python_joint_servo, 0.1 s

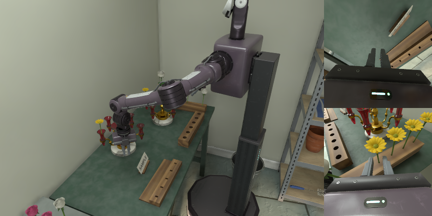R joints 64 67 -122 74 12 51 -126, 455 -320 127, 28 82 -50, 95 -32 0, 24. L joints 80 86 -102 87 -68 0 -130, 375 541 191, 0 0 -100, -66 -75 0, 12. Torso joints 852. Base. Camera -299 1187 984, 49 -71 -51, -83 -56 -3
right.servo_j([1.113, 1.170, -2.134, 1.286, 0.201, 0.891, -2.203])
right.gripper.move(0.024)
left.servo_j([1.397, 1.507, -1.777, 1.521, -1.190, 0.006, -2.273])
left.gripper.move(0.012)
torso.move(0.852)
base.move(0.000, 0.000, 0.000)

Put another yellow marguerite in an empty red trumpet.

right.servo_j([1.109, 1.164, -2.132, 1.285, 0.202, 0.885, -2.202])
